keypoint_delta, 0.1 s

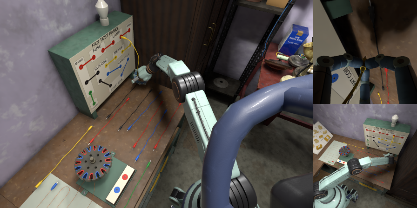R -99 771 816, -61 77 16, 24 38 -90, 6, tips 0 -13 132, 8 4 131, -10 6 132. Base. Camera 852, 4 77 63, 100 -5 0

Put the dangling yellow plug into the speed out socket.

R515469499485482506483482520t500505497i496497497m506495495
